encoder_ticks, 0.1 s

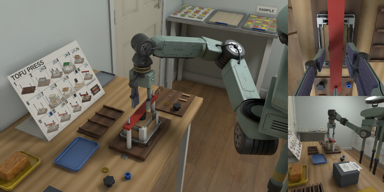R joints 65 109 -72 108 -66 100 -42, 658 -52 161, 0 0 -100, 100 0 0, 42. Torso joints 600. Base. Camera 235 795 802, 37 -76 -54, -89 -45 1
2792,3294,1230,3273,1302,3186,1565,42,600,0,0,2048

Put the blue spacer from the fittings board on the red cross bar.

2790,3311,1250,3246,1321,3209,1553,42,600,0,0,2048
